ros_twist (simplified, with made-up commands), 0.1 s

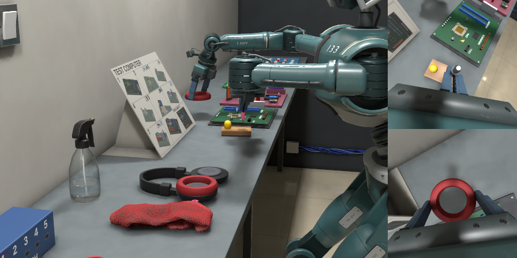R 532 -532 90, 27 -11 -96, -36 -93 1, 99. L 356 -279 100, 14 -63 -76, -98 -22 0, 4. Base. Camera 348 1564 510, 9 -96 -26, -100 -9 -1

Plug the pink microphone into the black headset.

right_twist: {linear: {x: -0.114, y: 0.208, z: 0.040}, angular: {x: -0.01, y: 0.08, z: 0.37}}
right_gripper: {position: 0.080}
left_twist: {linear: {x: 0.112, y: 0.114, z: 0.177}, angular: {x: 0.00, y: -0.02, z: 0.09}}
left_gripper: {position: 0.000}
cmd_vel: {linear: {x: 0.000, y: 0.000}, angular: {z: 0.00}}
